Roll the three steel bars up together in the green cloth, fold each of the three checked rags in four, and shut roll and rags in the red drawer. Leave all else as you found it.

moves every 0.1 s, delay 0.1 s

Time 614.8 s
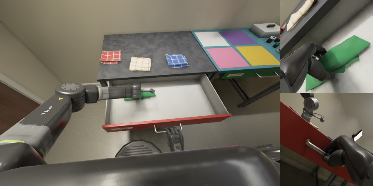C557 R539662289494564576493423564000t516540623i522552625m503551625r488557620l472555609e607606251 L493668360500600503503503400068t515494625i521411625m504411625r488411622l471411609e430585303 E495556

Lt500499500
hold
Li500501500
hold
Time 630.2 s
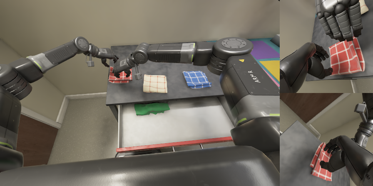C557 R469617360494596528400495495035t515522624i521571625m504572625r488572621l472574609e568553321 L449618385501597525407510464034t515478624i521428626m504429625r488428622l472426610e395559297 E495556

R469511511503494500500 L491509512504508502500
R469511511503494500500 L491511511504507501500
R469511510503494500500 L492511510504507501500
R472511510504494500500 L494510508504507501500
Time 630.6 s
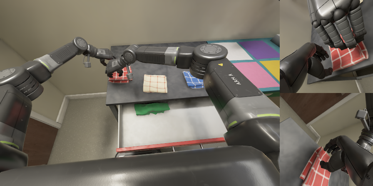C557 R457622364492595531401495487035t515522624i521571625m504572625r488572621l472574609e555558322 L446622390503595530404511474034t515478624i521428626m504429625r488428622l472426610e400564299 E495556

R475510509503495500500 L496508506503507502500
R480508507503496500500 L498506503502505501500
R485505505 L499504501502504501500
hold
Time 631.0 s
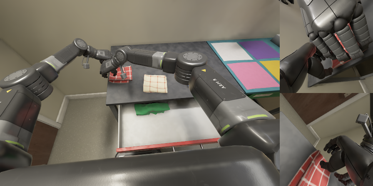C557 R448626368490594534402496481035t515522624i521571625m504572625r488572621l472574609e542564320 L444626393504594533402510483034t515478624i521428626m504429625r488428622l472426610e406567301 E495556

R498499500
hold
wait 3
R502498498 L502498499
hold
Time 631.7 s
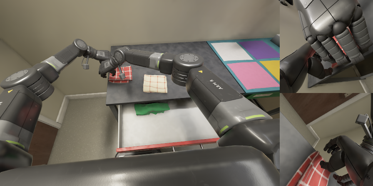C557 R446626368490593534402496481035t515522624i521571625m504572625r488572621l472574609e539565319 L444626393504594533402510484034t515478624i521428626m504429625r488428622l472426610e407568301 E495556

hold
L502498499
R501499499
hold
R501501499 L501500498
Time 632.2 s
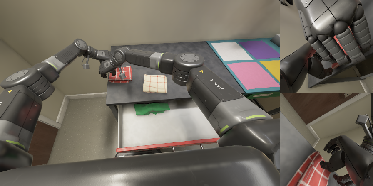C557 R447626368490593534402496481035t515522624i521571625m504572625r488572621l472574609e540565320 L444626393504594533402510484034t515478624i521428626m504429625r488428622l472426610e407568302 E495556

R501504499 L501504498
R501509499 L501509498
R501514499 L501514499
R502517499 L501517499
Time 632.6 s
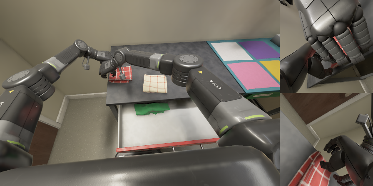C557 R447628368490593534402496481035t515522624i521571625m504572625r488572621l472574609e539566319 L444628393504594533402510484034t515478624i521428626m504429625r488428622l472426610e407568302 E495556

R502517498 L501518499
R501515498e494508496 L501515499
R501511498e494505498 L502511499
R501506499 L501505499
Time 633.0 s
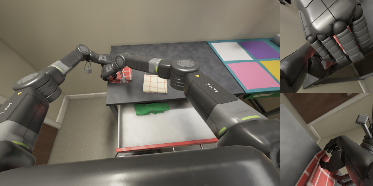C557 R447635368490593534402496481035t515522624i521571625m504572625r488572621l472574609e538570318 L444635393504594533402510484034t515478624i521428626m504429625r488428622l472426610e411572302 E495556

R502503499 L501503498
Rt501500501
Li501500500
hold
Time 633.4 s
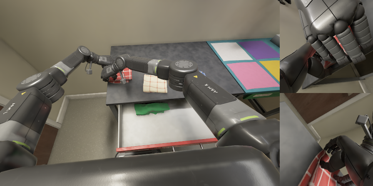C557 R447636369490593535402496481035t514522624i521571625m504572625r488572621l472574609e537571318 L444636394504594534402510484034t515478624i520429625m504429625r488428622l472426610e412573303 E495556

Rt501502500i500499500m500498500r500498500l500498500 Lt500498500i501502500m500501500r500502500l500502500
Rt501505500i500498500r500494500l500494500 Lt500496500r500506500l500506500
R503502500t501502500r500498500l500497500 L502501498t500499500m500502500r500503500l500502500
Rt502503500r500495500l500496500 Lt500498500i500501500m500501500r500504500l500504500
